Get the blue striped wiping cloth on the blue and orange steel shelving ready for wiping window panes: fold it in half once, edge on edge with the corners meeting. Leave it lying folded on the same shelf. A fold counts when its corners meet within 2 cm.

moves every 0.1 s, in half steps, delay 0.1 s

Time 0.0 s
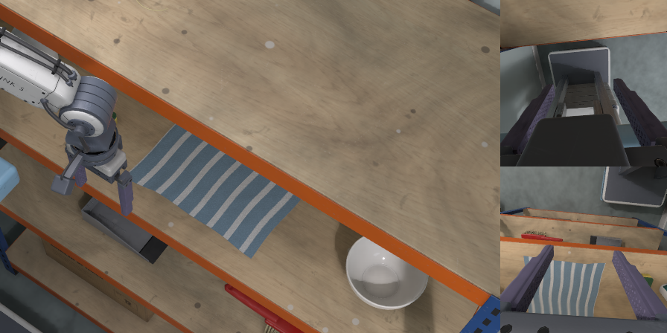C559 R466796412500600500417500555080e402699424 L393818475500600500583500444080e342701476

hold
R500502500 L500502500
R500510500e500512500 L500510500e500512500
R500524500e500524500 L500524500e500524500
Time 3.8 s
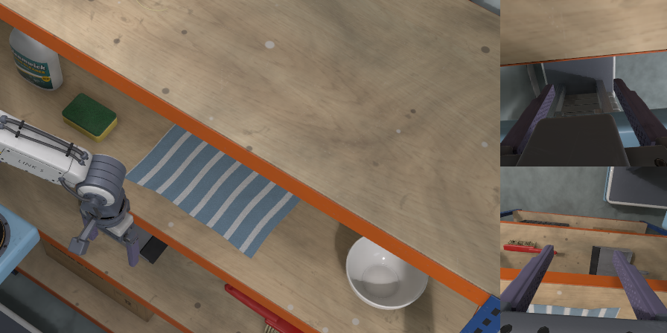C559 R466846412500600500417500555080e398757425 L393868475500600500583500444080e336758476

Re487544502 Le474540501
R500500500e490538501 Le478536501
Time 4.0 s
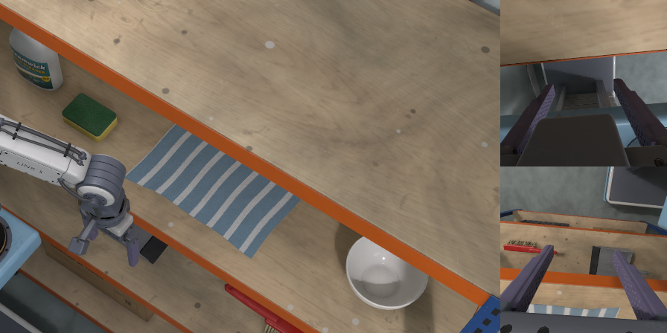C559 R466846412500600500417500555080e397761425 L393868475500600500583500444080e333762476

R500502500e495530501 L500502500e486528501
Re497520501 Le490520501
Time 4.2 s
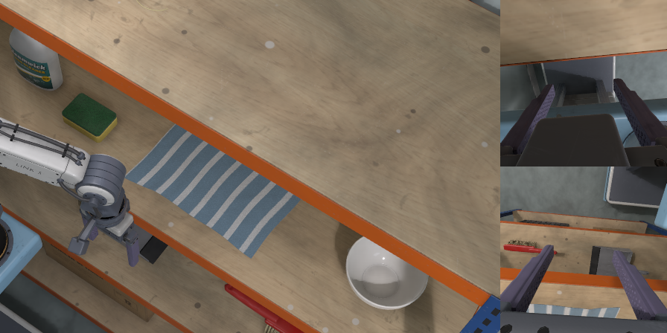C559 R466846412500600500417500555080e396765426 L393868475500600501583500444080e331765476

hold
hold
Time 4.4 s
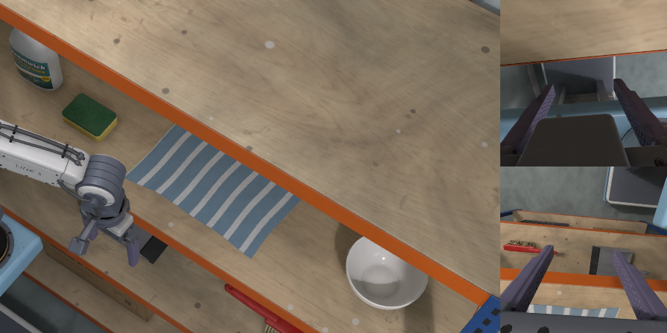C559 R466846412500600500417500555080e396767426 L393868475500600501583500444080e329767476

hold
R501502514504530498496
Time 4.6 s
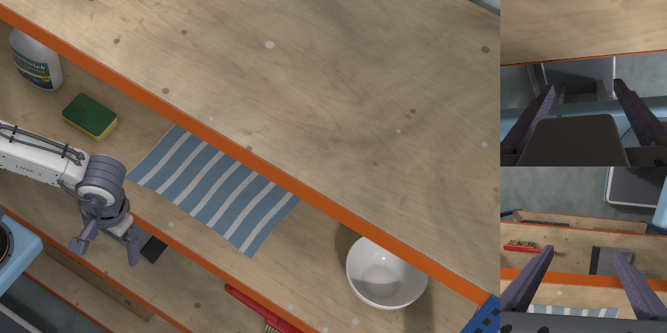C559 R466846412500600500417500555080e395767426 L393868475500600501583500444080e329768476

R501502529508558498493
R501502540511578497500
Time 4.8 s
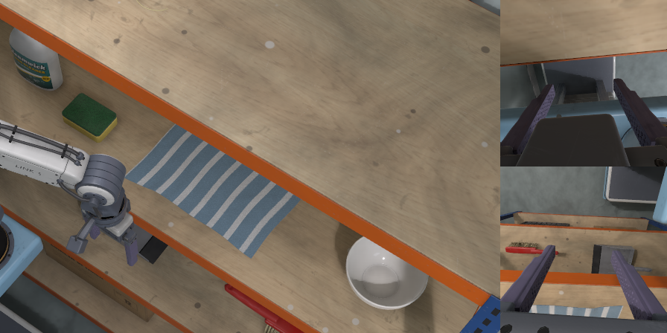C559 R466847413501600501422500563073e395767426 L393868475500600501583500444080e329768476

R503502542511584497496
R503502542513586498500
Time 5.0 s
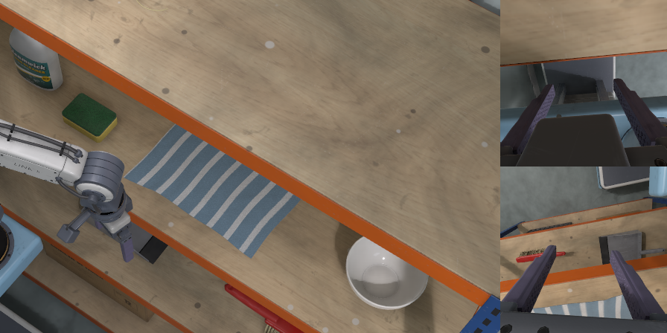C559 R466847417502600504440498580069e394767426 L393868475500600501583500444080e329768476

R503502542513586498496
R503502542514584499500
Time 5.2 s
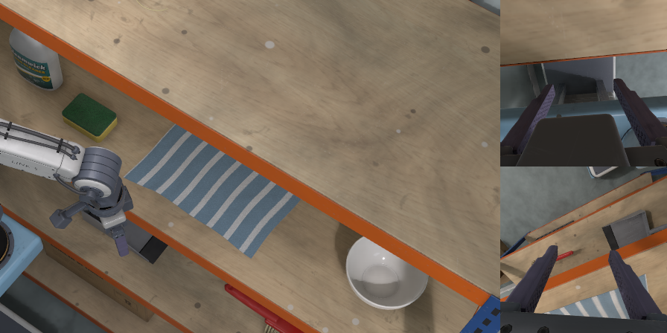C559 R467847421504600507464495593065e393768426 L393868475500600501583500444080e329768476

R503502542515584502497
R505500543517584503500
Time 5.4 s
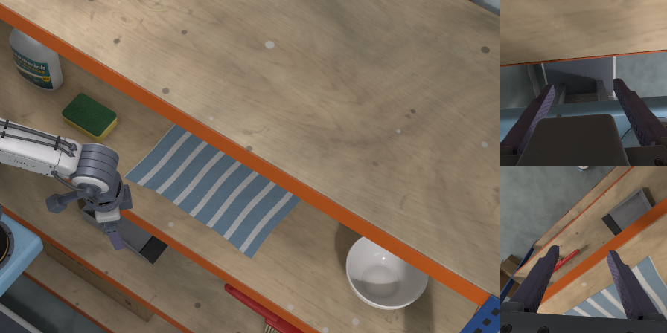C559 R467847424507599510489491599062e392768426 L393868475500600501583500444080e329768476

R505502543518584504496
R502502543518584504500
